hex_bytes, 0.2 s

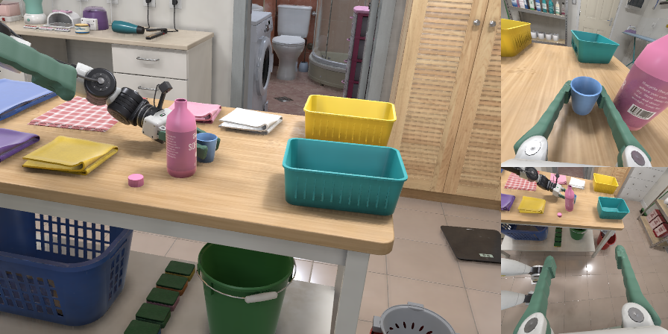R -234 142 457, 33 64 70, 94 -30 -17, 124. L -84 446 1096, 88 24 -41, -43 1 -90, 47. Camera 1302, 2 41 91, 100 -5 0

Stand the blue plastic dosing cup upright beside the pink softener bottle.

8008008008008008000007FC7F67FE80080080078D
